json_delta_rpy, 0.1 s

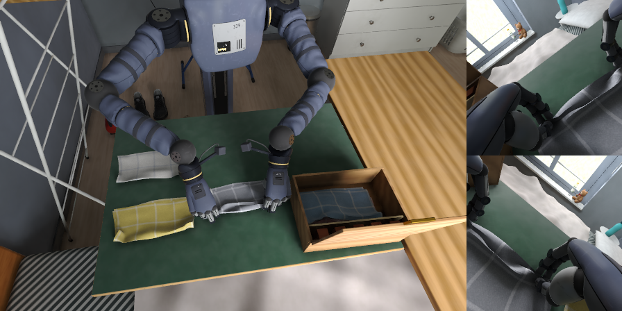R 660 -229 16, 8 12 -99, 100 3 9, 2, tips 16 41 122, 23 57 124, 6 57 124, -10 42 57, -22 41 52. L 683 -59 17, 5 -14 -99, -96 28 -9, 0, tips 16 -43 121, 23 -58 124, 6 -57 123, -10 -40 62, -21 -39 56. Base. Camera 998 -274 799, -55 18 -82, 31 95 0

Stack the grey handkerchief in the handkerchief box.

{"right": {"grip": 0.06, "thumb": {"thumb_x": -1.0, "thumb_y": -1.4, "thumb_z": 1.2}, "index": {"index_x": 0.0, "index_y": -0.2, "index_z": 1.1}, "little": {"little_x": -0.4, "little_y": 0.2, "little_z": 2.0}}, "left": {"thumb": {"thumb_x": 0.0, "thumb_y": 2.1, "thumb_z": 1.1}, "middle": {"middle_x": 0.0, "middle_y": -1.0, "middle_z": 1.0}, "little": {"little_x": -0.9, "little_y": 0.0, "little_z": -0.5}}}
